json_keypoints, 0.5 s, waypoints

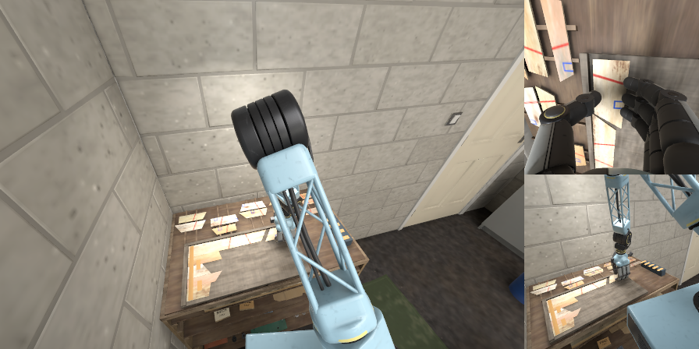R 622 72 61, 19 3 -98, -96 -19 -19, 35, tips 0 -30 176, 30 28 178, 0 28 178, -30 28 178. Base. Camera 26 199 886, 79 -4 -61, -5 -100 0
{"arm": {"points": [599.3, 68.8, 178.6, 648.1, 77.7, 66.0, 595.3, 67.2, 55.6], "thumb": [0.0, -30.1, 175.9], "index": [30.3, 28.0, 178.0], "middle": [0.0, 28.0, 177.9], "ring": [-30.3, 28.1, 177.8]}, "base": [0.0, 0.0, 0.000]}

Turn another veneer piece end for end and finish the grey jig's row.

{"arm": {"points": [604.2, 80.7, 175.9, 645.1, 88.3, 61.7, 606.9, 80.4, 54.3], "thumb": [0.0, -25.4, 174.0], "index": [30.3, 25.7, 177.3], "middle": [0.0, 25.8, 177.2], "ring": [-30.3, 25.8, 177.1]}, "base": [0.0, 0.0, -0.001]}
